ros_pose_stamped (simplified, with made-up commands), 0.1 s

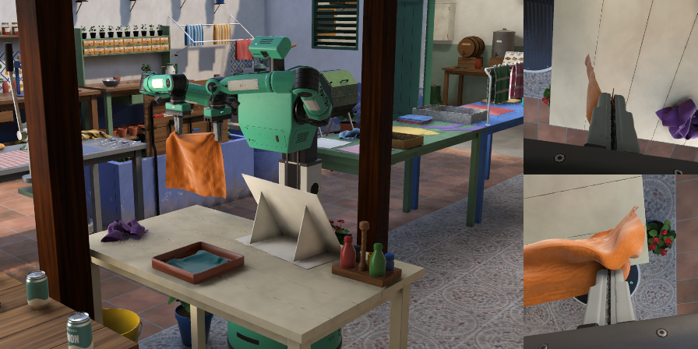R 509 -171 387, -1 -1 -100, -3 -100 1, 2. L 516 69 388, -1 0 -100, 100 -4 -1, 2. Base. Camera 2437 1947 887, -74 -63 -24, -65 76 -1
right_pose: {position: {x: 0.5093, y: -0.1712, z: 0.3867}, orientation: {x: 1.000, y: -0.016, z: -0.007, w: 0.003}}
right_gripper: {position: 0.0018}
left_pose: {position: {x: 0.5157, y: 0.0691, z: 0.3876}, orientation: {x: -0.720, y: -0.694, z: 0.002, w: 0.003}}
left_gripper: {position: 0.0021}
base: {forward: 0.0000, left: 0.0000, turn_left: 0.000}

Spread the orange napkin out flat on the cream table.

right_pose: {position: {x: 0.5093, y: -0.1714, z: 0.3868}, orientation: {x: 1.000, y: -0.016, z: -0.007, w: 0.003}}
right_gripper: {position: 0.0000}
left_pose: {position: {x: 0.5158, y: 0.0692, z: 0.3878}, orientation: {x: -0.720, y: -0.694, z: 0.002, w: 0.003}}
left_gripper: {position: 0.0000}
base: {forward: -0.0002, left: -0.0001, turn_left: 0.000}
